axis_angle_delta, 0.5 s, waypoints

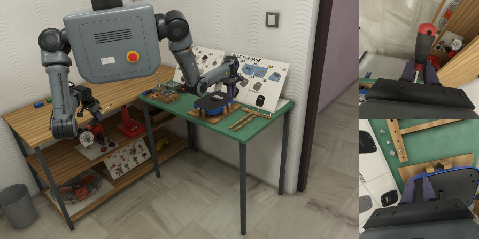R 377 -576 112, 0 1 -100, -57 82 1, 22. L 311 224 144, 37 -11 -92, 67 72 18, 27. Base. Camera -1210 -113 933, 86 -7 -51, -14 -98 -11

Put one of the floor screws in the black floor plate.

right position: -3.9 -10.7 -0.9; rotation: -0.71 0.03 0.71 0.7
left position: 0.0 0.0 0.0; gripper: 0.0
base: 0.0 0.0 0.0
